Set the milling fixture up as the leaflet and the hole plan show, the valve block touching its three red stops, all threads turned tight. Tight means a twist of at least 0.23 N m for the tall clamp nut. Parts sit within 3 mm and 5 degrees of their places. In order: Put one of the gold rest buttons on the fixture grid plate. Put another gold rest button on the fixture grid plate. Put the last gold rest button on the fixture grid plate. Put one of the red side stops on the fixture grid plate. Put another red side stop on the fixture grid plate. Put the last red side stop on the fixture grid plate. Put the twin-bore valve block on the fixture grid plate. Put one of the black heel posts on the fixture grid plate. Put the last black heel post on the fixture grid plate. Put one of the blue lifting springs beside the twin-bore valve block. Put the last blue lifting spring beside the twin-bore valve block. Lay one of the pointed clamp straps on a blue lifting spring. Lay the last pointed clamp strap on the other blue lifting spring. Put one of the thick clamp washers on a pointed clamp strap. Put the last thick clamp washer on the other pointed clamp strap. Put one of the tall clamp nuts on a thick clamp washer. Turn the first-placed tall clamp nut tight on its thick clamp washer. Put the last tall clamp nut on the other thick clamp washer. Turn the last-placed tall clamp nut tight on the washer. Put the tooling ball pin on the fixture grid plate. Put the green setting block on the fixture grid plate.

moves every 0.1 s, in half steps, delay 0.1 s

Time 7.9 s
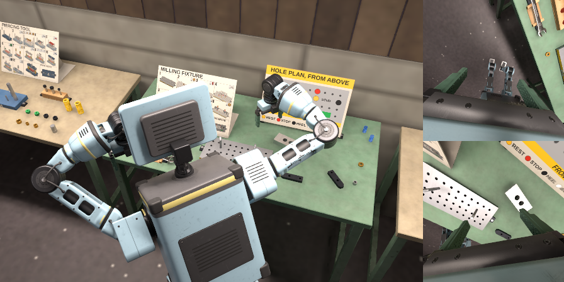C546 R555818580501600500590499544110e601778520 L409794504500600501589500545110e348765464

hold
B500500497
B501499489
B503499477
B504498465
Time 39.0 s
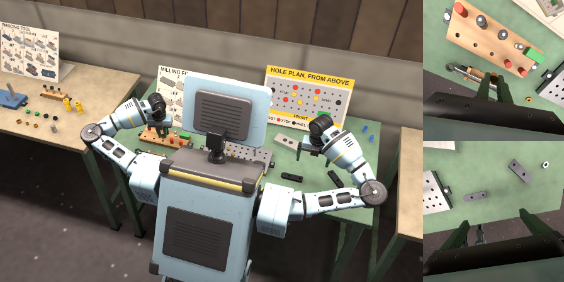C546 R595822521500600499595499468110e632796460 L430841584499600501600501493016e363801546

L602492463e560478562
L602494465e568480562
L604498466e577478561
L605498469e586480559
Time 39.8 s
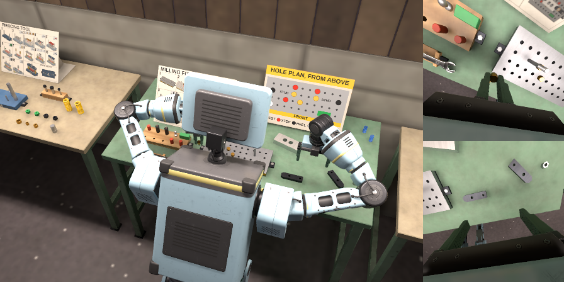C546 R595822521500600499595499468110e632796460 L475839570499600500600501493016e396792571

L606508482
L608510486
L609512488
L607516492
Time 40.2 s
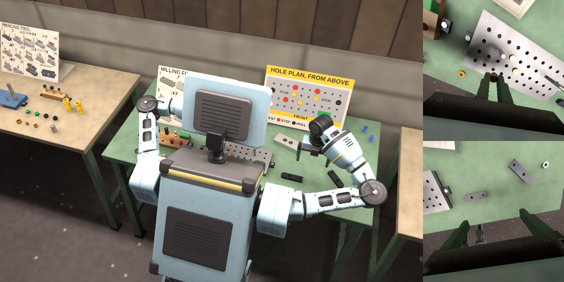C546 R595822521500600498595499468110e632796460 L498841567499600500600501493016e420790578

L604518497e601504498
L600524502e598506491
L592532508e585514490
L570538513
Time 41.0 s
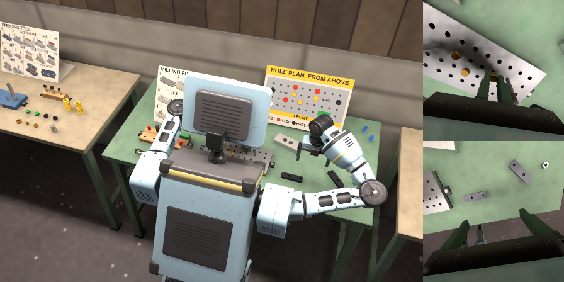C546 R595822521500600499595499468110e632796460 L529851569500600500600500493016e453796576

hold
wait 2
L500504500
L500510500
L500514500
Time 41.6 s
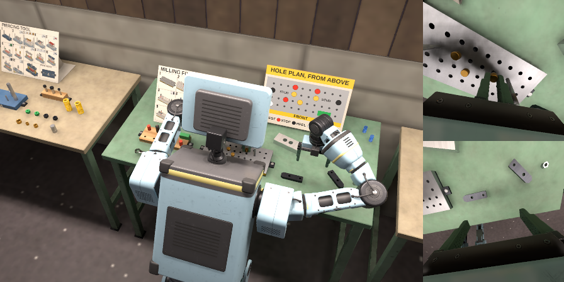C546 R595822521500600499595499468110e632796460 L529852569500600500600500493016e453796576

L500516500
L500516500
L500516500
L502514501
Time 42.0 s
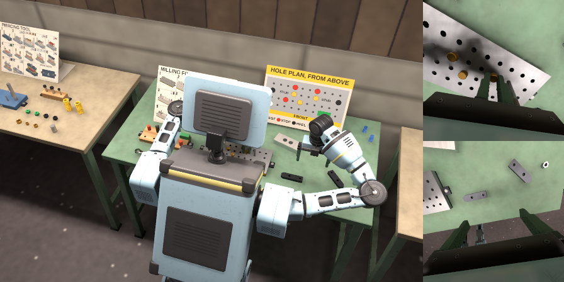C546 R595822521500600499595499468110e632796460 L529855569500600500600500493016e453797576

L502512501
hold
L500504500
hold
hold
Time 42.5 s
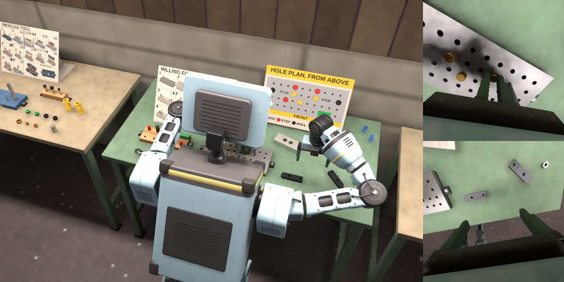C546 R595822521500600499595499468110e632796460 L529857569500600501600500493016e453799576

L500500500
hold
hold
hold
L500500500500500500512
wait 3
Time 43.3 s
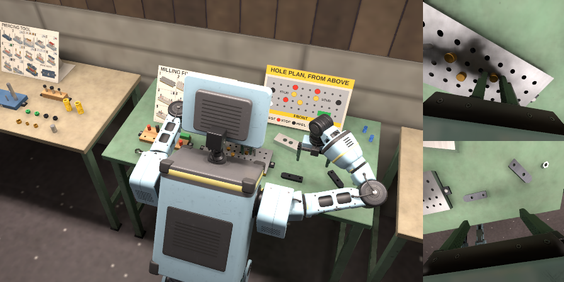C546 R595822521500600499595499468110e632796460 L529857569500600501600500493028e453799576

L498494499
L495478497
L482464491
L453462480500500500503
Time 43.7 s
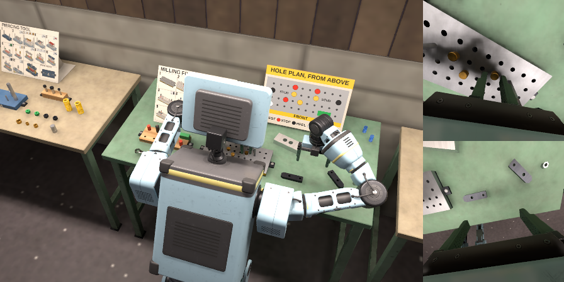C546 R595822521500600499595499468110e632796460 L528854568500600501600500493028e452798576

L427468477
L405472482
L392474488
L388478498e390488502
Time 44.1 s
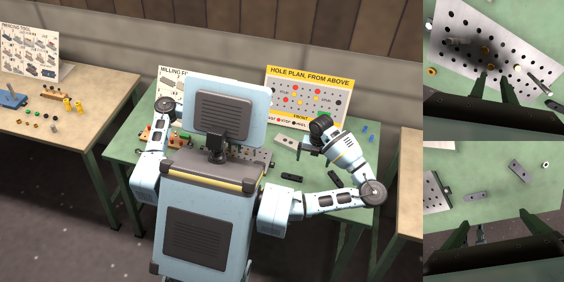C546 R595822521500600499595499468110e632796460 L511847564500600501600500493031e439793578

L388482505e388490493
L385486513e386496485
L386488520e382506477
L387488528e383508468
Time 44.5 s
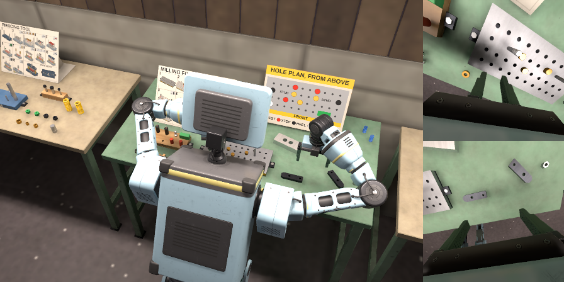C546 R595822521500600499595499468110e632796460 L487843565500600501600500493031e415792577

L391494533e390512461
L395496542e394512454
L400500550e405518452
L406506559e423518454
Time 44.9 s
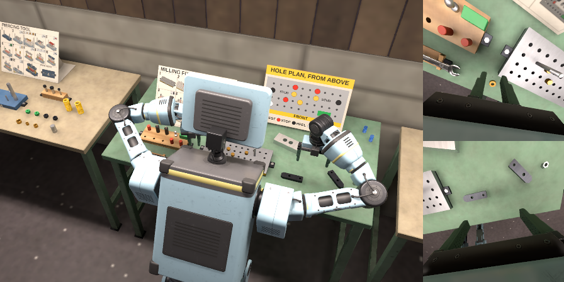C546 R595822521500600499595500468110e632796460 L464842573500600501600500493031e390794569

L422514560e444514462
L447520554e466512476
L470522540e483512489
L487514520
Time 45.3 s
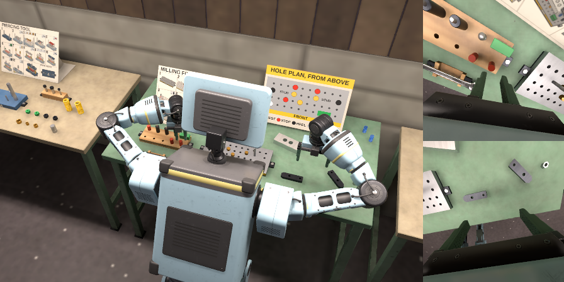C546 R595822521500600499595499468110e632796460 L449845584500600500600500493031e377798561

hold
hold
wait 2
L502512501
L503526499
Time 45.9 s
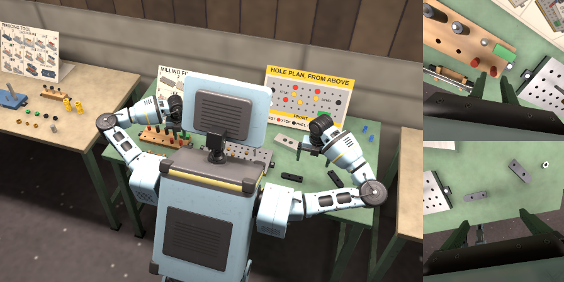C546 R595822521500600499595499468110e632796460 L448846586500600500600500493031e377799560

L501536498
L498534499
L500524500
L500514500
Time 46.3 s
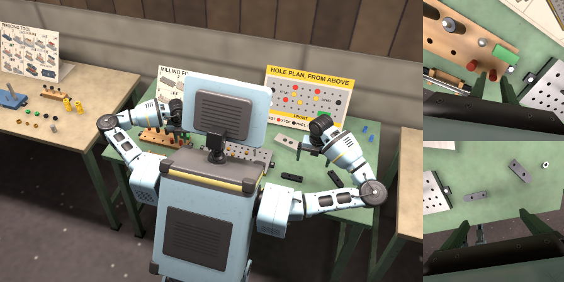C546 R595822521500600499595499468110e632796460 L448853586500600500600500493031e377801560

L500506500
hold
hold
L500500500500502500469
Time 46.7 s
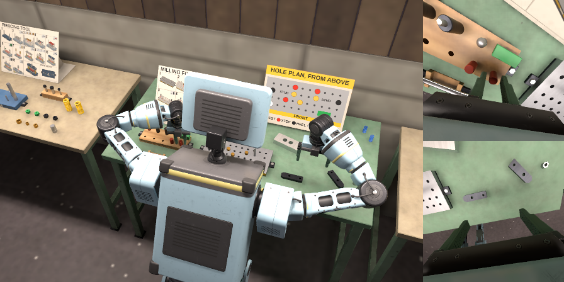C546 R595822521500600499595499468110e632796460 L448854586500600500600500493031e377802560

hold
L500500500500500500500
hold
hold
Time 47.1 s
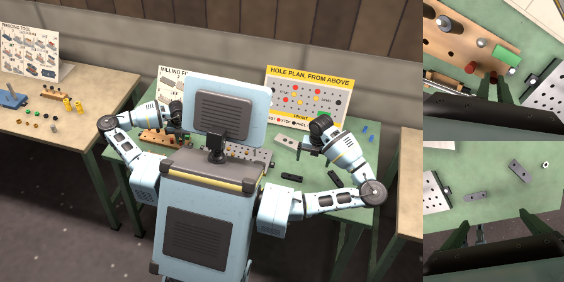C546 R595822521500600499595499468110e632796460 L448854586500600500600500492017e377802560

hold
L499478497
L501456491
L510454473
L523464453
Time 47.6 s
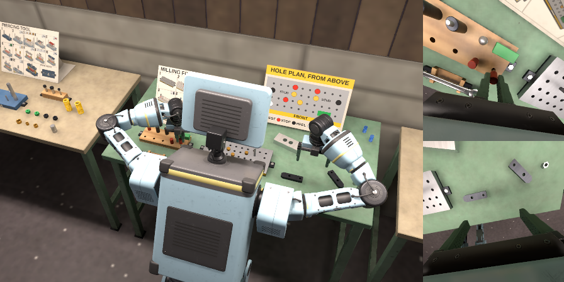C546 R595822521500600499595499468110e632796460 L449849584500600501600500493017e376800560

L546470439e529476518
L566476433
L586482439
L600488450
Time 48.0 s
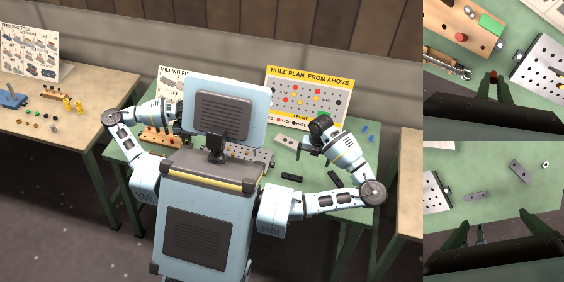C546 R595822521500600499595499468110e632796460 L460843572499600501600501493017e382796564

L610496468e610480551
L611504485e611484542
L607512504e607496532
L600520518e598506524
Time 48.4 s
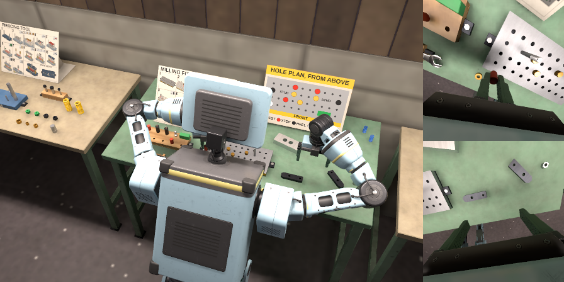C546 R595822521500600498595499468110e632796460 L483843566499600500600501492017e405792575

L576526529e571508514
L549530531
L524520522
L506506509
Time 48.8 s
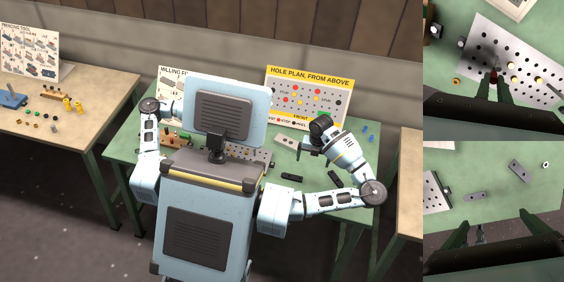C546 R595822521500600498595499468110e632796460 L498848572499600500600501493017e421794578

hold
hold
L500504500
L498510499
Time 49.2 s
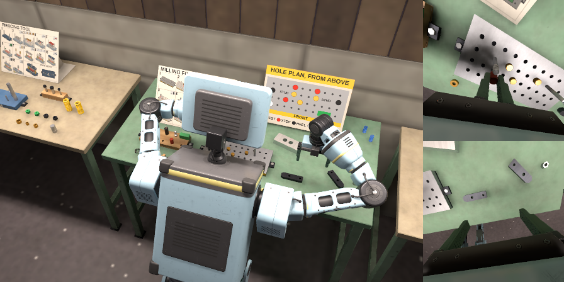C546 R595822521500600499595499468110e632796460 L498848572500600501600500493017e422794579

L499514497
L500516500
L500516500
L500516500
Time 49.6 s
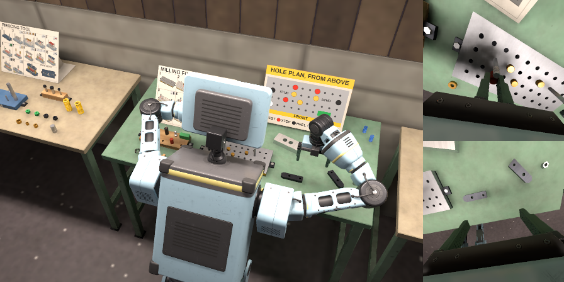C546 R595822521500600499595499468110e632796460 L498851572500600500600501493017e422796579

L501514498
L503510499
L503506499
hold
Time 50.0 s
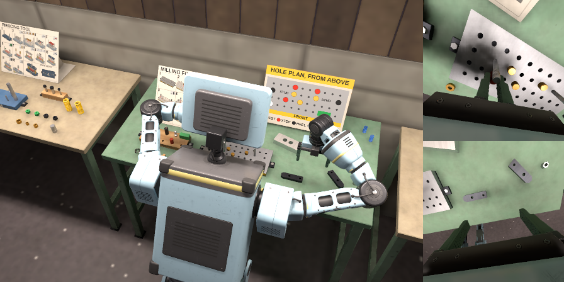C546 R595822521500600499595499468110e632796460 L498854572499600501600501493017e422797579

hold
L500500500500500500500
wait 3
L500500500500500500512
hold
hold
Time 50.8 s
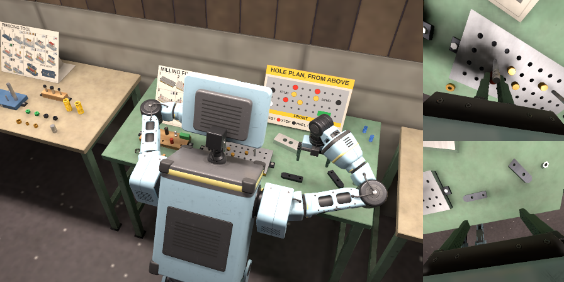C546 R595822521500600499595499468110e632796460 L498854572499600501600501493024e422797579

hold
L501492498
L499472497499500497500
L491458492
